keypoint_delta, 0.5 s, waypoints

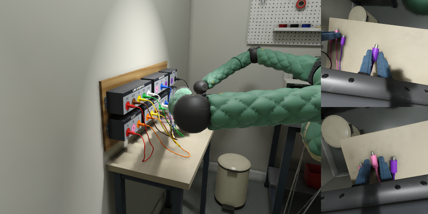R 299 525 1410, 23 97 -8, -33 0 -94, 21. L 207 476 1223, 42 83 35, -31 50 -81, 14. Base. Camera 1321, 0 30 95, 100 -1 0

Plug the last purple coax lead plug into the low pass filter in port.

R500499500493501480506501520 L501500500504492511495506488 B500500500
